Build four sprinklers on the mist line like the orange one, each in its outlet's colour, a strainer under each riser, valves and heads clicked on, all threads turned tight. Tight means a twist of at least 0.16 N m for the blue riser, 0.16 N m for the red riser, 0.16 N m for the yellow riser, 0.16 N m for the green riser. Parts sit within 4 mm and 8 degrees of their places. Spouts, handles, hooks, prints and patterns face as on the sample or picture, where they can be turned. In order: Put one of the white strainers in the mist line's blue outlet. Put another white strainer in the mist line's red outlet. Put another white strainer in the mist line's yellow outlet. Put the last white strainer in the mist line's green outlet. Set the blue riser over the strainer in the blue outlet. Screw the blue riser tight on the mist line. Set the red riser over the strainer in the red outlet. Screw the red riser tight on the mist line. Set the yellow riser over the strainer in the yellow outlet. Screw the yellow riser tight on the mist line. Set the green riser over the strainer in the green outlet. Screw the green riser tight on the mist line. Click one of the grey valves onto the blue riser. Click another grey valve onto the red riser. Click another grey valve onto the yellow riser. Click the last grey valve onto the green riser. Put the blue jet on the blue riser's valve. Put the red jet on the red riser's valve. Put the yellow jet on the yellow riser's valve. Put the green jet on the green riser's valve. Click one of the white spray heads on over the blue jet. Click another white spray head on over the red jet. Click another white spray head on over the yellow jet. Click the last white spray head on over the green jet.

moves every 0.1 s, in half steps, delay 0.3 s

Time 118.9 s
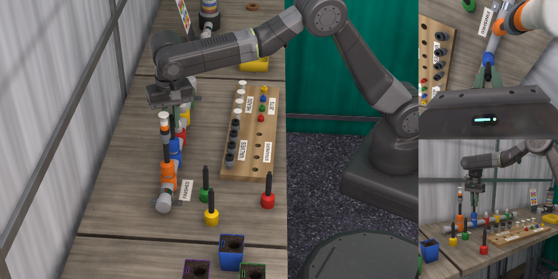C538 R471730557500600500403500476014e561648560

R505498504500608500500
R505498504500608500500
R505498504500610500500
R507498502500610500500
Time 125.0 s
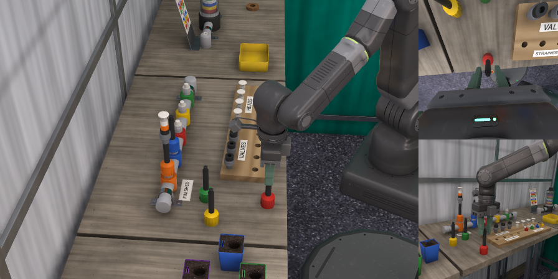C538 R533743519500600501510499599030e600629552

hold
R500500503500500500478
hold
R501498502
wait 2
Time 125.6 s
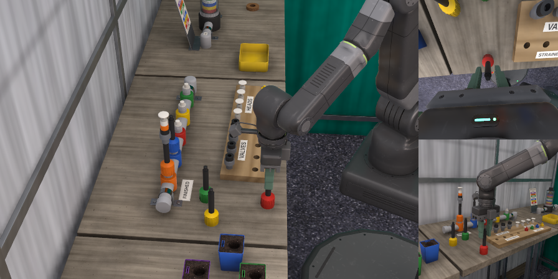C538 R533745519500600500510500599030e599630551

hold
R501488502500496500500
R500470503500488500500
R488452514498480501500
R468442537500476500500
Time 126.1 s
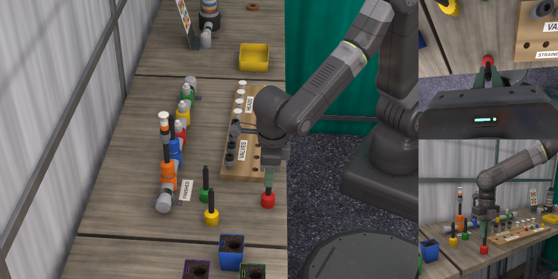C538 R533745519500600500510500599014e599630551

R447444556500476500500
R436454567500476500500
R432462573500474500500
R432464573500474500500
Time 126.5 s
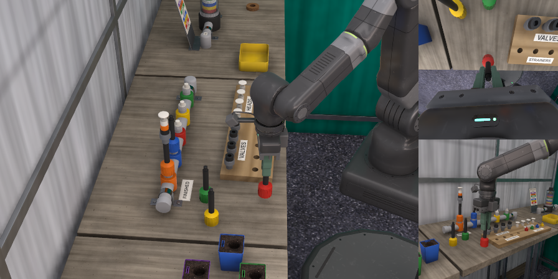C538 R530736522500600500497500600014e601628555

R432464573500474500500
R432464573501474502500
R432466575501474502500
R432470575503476500500
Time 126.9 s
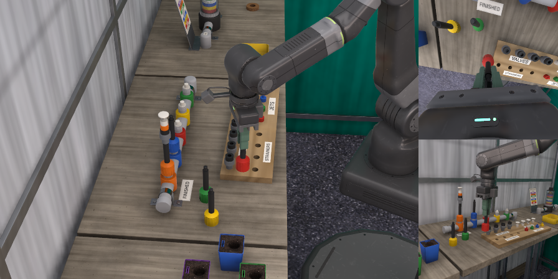C538 R515727537500600499478501598014e596629559

R431476574500476500500
R429484575500474500500
R429494578501474502500
R430502577501474502500
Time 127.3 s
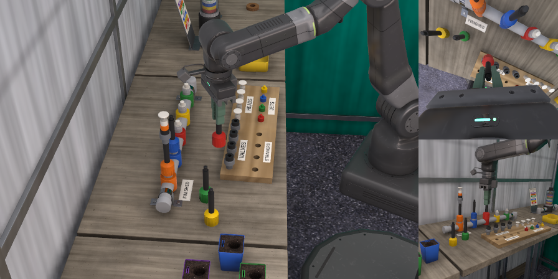C538 R500720553500600500460500592014e587632563

R435508570501474502500
R445514563500476500500
R457514549500478500500
R472508532501482502500
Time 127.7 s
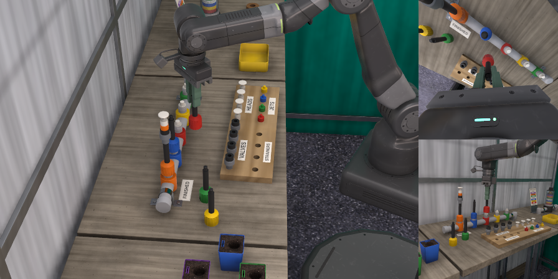C538 R484719569500600500443500582014e574638567

R486502518501488502500
hold
hold
hold
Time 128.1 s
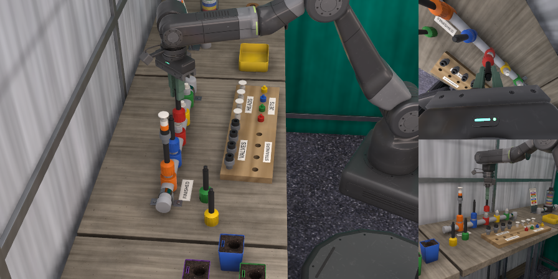C538 R474722580501600500430500571014e564645571

hold
hold
R504498499
hold
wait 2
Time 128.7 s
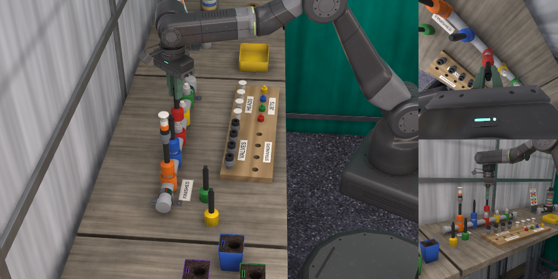C538 R473722581500600500429500570014e564645571

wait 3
R502502499
R502506499
R502510499
R503510500
R503514500
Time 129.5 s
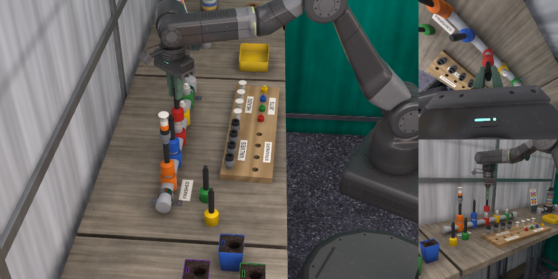C538 R473722581500600500429500570014e564645571

R503516500
R503518500
R504518502498508501500
R503510500498546501500
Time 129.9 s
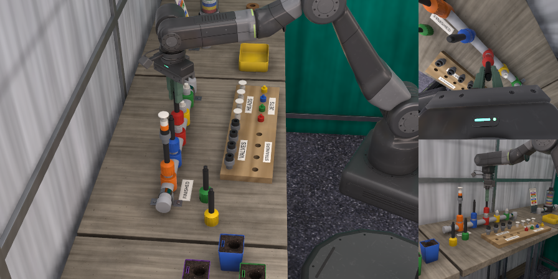C538 R473725580500600500429500570014e563646571

R503502500500586500500
R503502500500604500500
R503502500500608500500
R503502500500610500500
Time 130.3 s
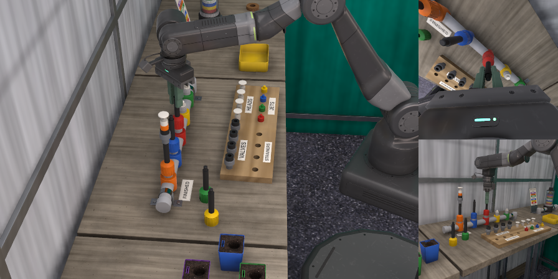C538 R473729581500600500439500579014e562646571

R503502500500610500500
R503502500500610500500
R503502498500610500500
R503502498500610500500
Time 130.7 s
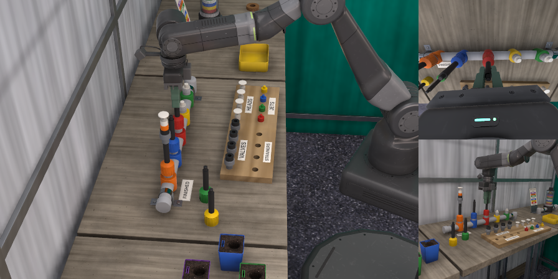C538 R473729581500600500513500599014e562646571

R503502498500610500500
R503502498500610500500
R502502499500610500500
R502502499500610500500
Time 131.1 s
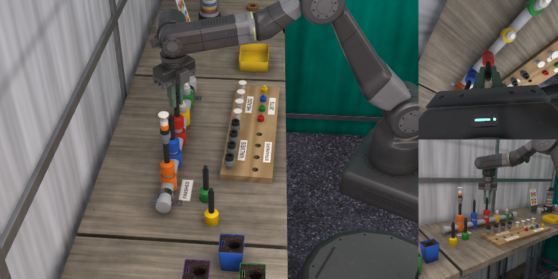C538 R473729581500600500581500559014e562646571

R500502497500610500500
R500502497500610500500
R500502497500610500500
R500502497500610500500
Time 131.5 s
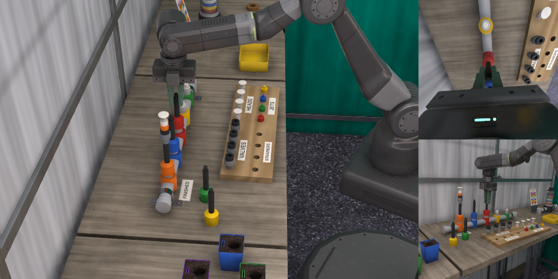C538 R474729581500600500598500482014e562646571

R500502497500602500500
R500502497500566500500
hold
hold
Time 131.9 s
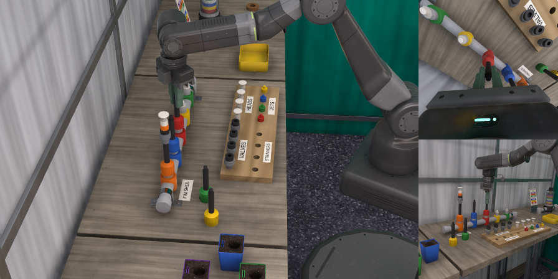C538 R474729581500600500555500416014e563646571

hold
R499502498500500500510
R499502498500500500508
hold
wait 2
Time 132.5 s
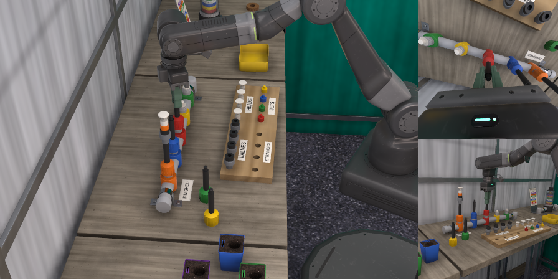C538 R474729581500600500528500404014e562646571

hold
R506496501500476500500
R504498502500432500500
R503498500500400500500
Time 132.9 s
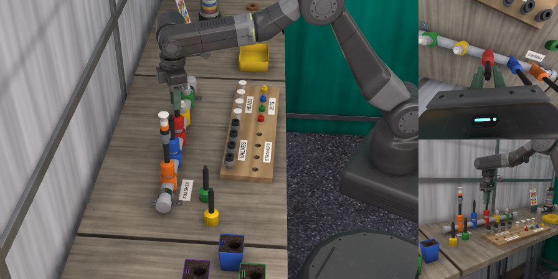C538 R473730580500600500529500404022e562646571

R503498500500390500500
R503498500498388501500
R503498500498388501500
R504498502500388500500
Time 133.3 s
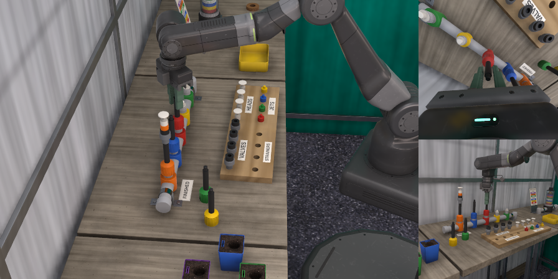C538 R473729581500600500566500425022e562646571

R503498500500388500500
R503498500500388500500
R503498500500388500500
R503498500500388500500
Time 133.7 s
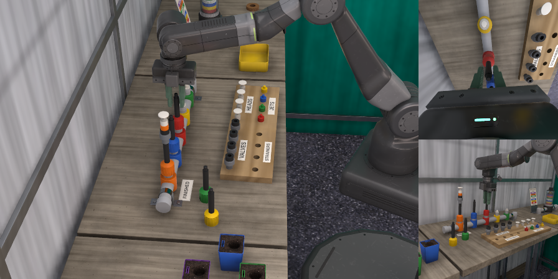C538 R473729581500600500600500499022e562646571

R503498500500388500500
R504498502500388500500
R504498502500388500500
R503498500500388500500
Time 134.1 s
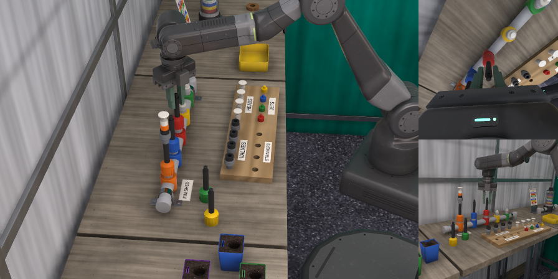C538 R473729580500600500568500573022e562646571

R503498500500388500500
R503498500500388500500
R503498500500388500500
R503498500500388500500
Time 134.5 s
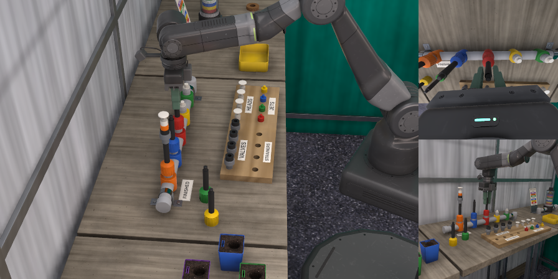C538 R473729581500600500491500600022e562646571

R503498500500388500500
R501498502500388500500
R501498502498388501500
R504498502498388501500
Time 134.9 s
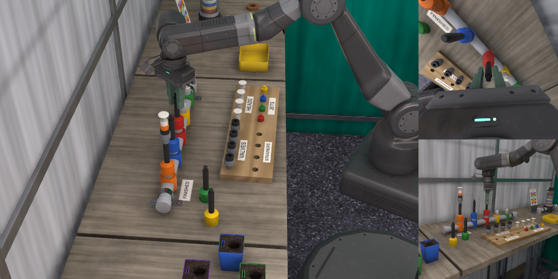C538 R473729581500600500420500560022e562646571

R504498502500388500500
R503498500501388502500
R503498500500388500500
R503496500500388500500
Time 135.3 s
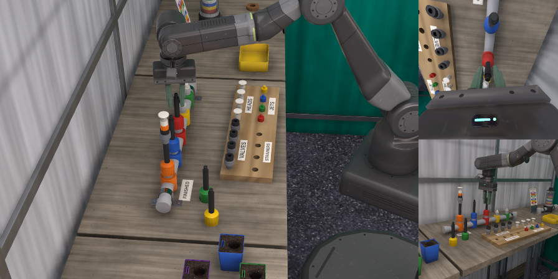C538 R473729581500600500402500481022e562646571

R503498500500388500500
R503498500498414501500
R503498500498458501500
hold
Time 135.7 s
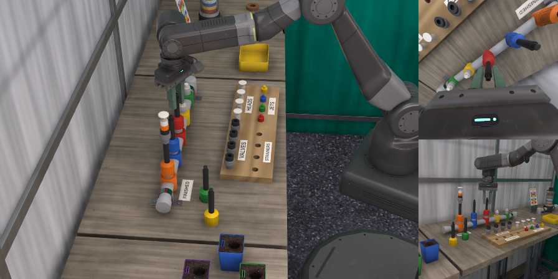C538 R473729581500600500448500414022e562646571

hold
R503498500500500500486
hold
hold
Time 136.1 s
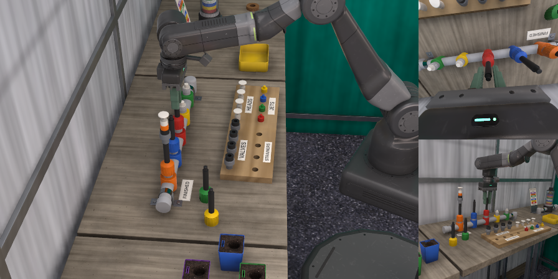C538 R473729581500600500485500401022e563646571

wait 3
R503498500500508500500
R503498500500548500500
R503498500500588500500
R503498500500608500500
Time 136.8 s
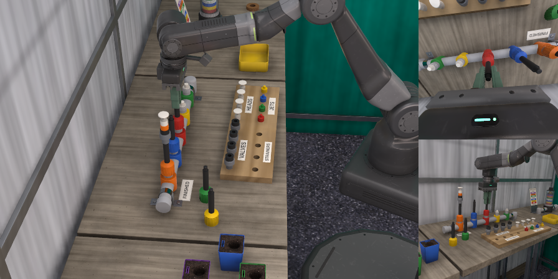C538 R473729581500600500485500401014e562646571

R503498500500612500500
R503498500500612500500
R503498500500612500500
R503498500500612500500
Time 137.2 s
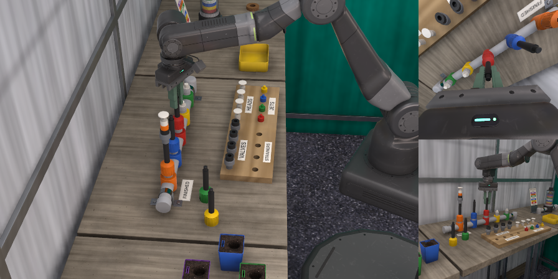C538 R473729581500600500436500423014e563646571

R503498500500612500500
R503498500500612500500
R503498500500612500500
R503498500500612500500
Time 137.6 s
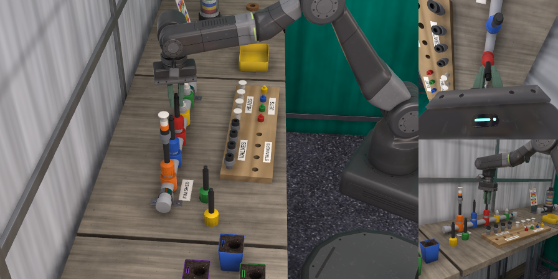C538 R473729581500600500400500496014e563646571

R503498500500612500500
R503498500500612500500
R503498500500612500500
R503498500500612500500
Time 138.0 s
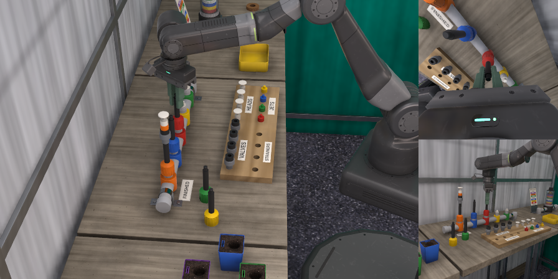C538 R474729581500600500430500571014e563646571

R503498500500612500500
R503498500500612500500
R503498500500612500500
R503498500500612500500
